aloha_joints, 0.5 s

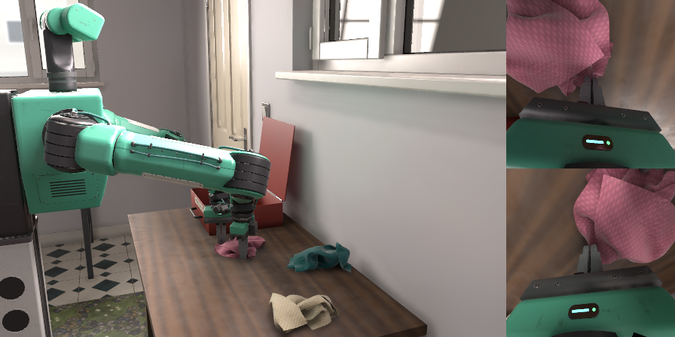R joints 79 22 -109 96 75 -66 -65, 539 -48 14, 2 3 -100, 60 80 4, 3. L joints 66 31 -95 103 66 -79 -31, 503 90 14, 0 0 -100, -96 29 0, 3. Torso joints 686. Base. Camera 130 -1332 618, 32 92 -23, 94 -33 -2
[1.159, 0.535, -1.653, 1.806, 1.146, -1.375, -0.534, 0.02, 1.377, 0.390, -1.907, 1.670, 1.316, -1.148, -1.130, 0.02, 0.686, 0.000, 0.000, 0.000]

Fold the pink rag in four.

[1.189, 0.551, -1.633, 1.856, 1.177, -1.414, -0.485, 0.02, 1.414, 0.412, -1.884, 1.728, 1.347, -1.213, -1.030, 0.02, 0.686, 0.000, 0.000, 0.000]
